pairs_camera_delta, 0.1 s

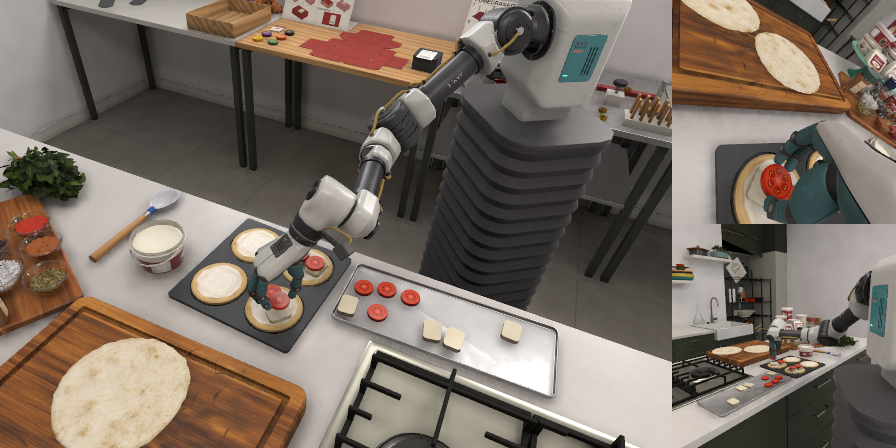R -111 141 899, -6 76 65, -90 24 -37, 36, tips 15 20 124, 24 71 126, 6 71 125, -10 41 61, -21 39 56. Base. Camera 758, 6 -76 -64

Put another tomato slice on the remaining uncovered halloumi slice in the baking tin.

position x=-1 y=+17 z=+14 rotation rx=-0.1 ry=-0.1 rz=+0.3 grip=-15 thumb thumb_x=-1 thumb_y=+4 thumb_z=-1 index index_x=+0 index_y=-1 index_z=+0 middle middle_x=+0 middle_y=-2 middle_z=-1 ring ring_x=+0 ring_y=+0 ring_z=+0 little little_x=+0 little_y=+1 little_z=-1 | base forward=+0 left=+0 turn_left=+0.0
